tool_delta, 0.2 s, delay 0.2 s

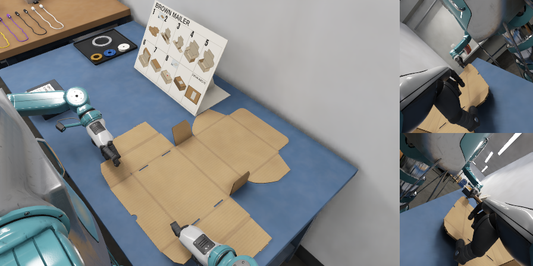R -35 748 308, -27 91 31, -60 -41 68, 36, tips 15 12 110, 15 81 111, 6 44 75. L -265 747 565, 28 91 -30, -60 42 68, 36, tips 16 -11 110, 15 -81 111, 6 -44 75. Base. Camera 1597, 0 73 68, 100 0 0

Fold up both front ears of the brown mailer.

R501548492495501499495t500505498i500500500m500500499 L501453492505500500494t499495498m500500500 B500500500
